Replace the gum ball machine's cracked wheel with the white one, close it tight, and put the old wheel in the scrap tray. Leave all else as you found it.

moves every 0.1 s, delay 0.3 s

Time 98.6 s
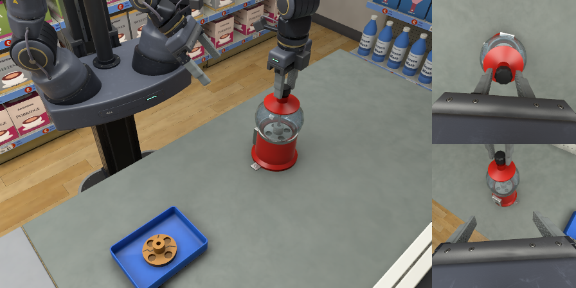C544 R496633456563577487480500402110e393547473 L541643447500600500550500586043e505561513

L499499501500439500500
L499499501500438500500
L499499500500440500500e489498490
L499499500500439500500
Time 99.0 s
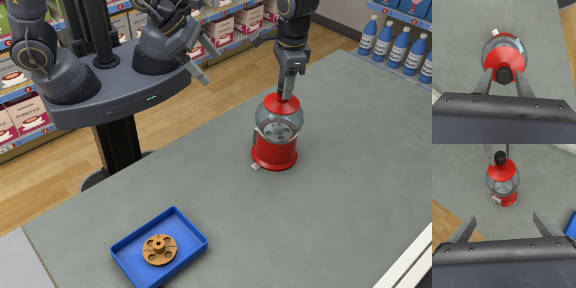C544 R496633456563577487480500402110e393547473 L541643446500600500476500597043e503560511

L499499500500438500500
L498499501500438500500
L498499501500439500500
L499499501500438500500
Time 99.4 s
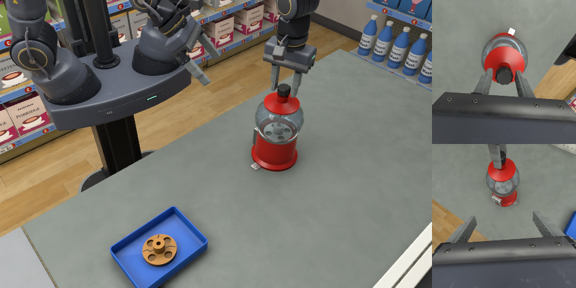C544 R496633456563577487480500402110e393547473 L541643447500600500409500542043e498559508

L499499500500438500500
L499499500500438500500e486501487
L498499501500438500500
L498499501500440500500
